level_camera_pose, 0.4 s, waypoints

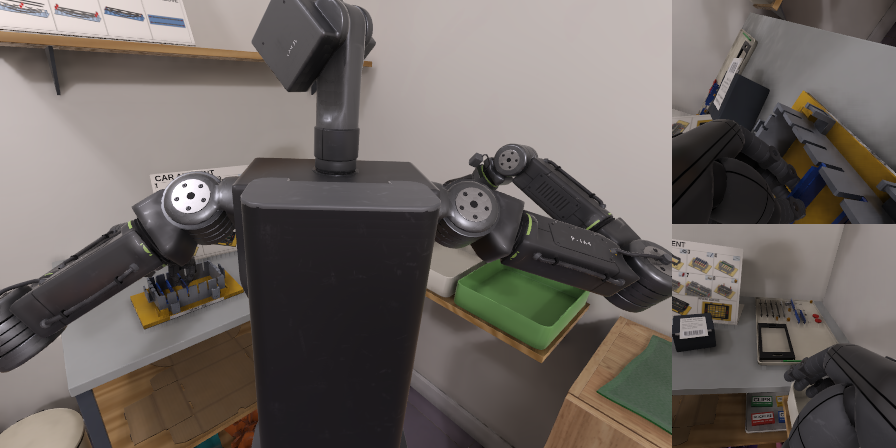R 262 292 776, -51 85 -13, -21 2 98, 81, tips 13 -10 103, 18 89 104, 3 90 105, -11 90 102, -24 88 86. L -389 515 771, -17 96 21, -78 0 -63, 1, tips 12 -32 105, 20 -46 106, 6 -45 106, -8 -34 53, -18 -34 48. Base. Camera 578, 1 40 92, 100 -4 0
R566573444449585487479502598081t500500500i500500500m500500500r500500500l500500500 L403629443483596521422500437001t500500500i500500500m500500500r500500500l500500500 B500500500

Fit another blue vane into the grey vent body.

L402630443483596521422500437000t500496499i500501500m500502499
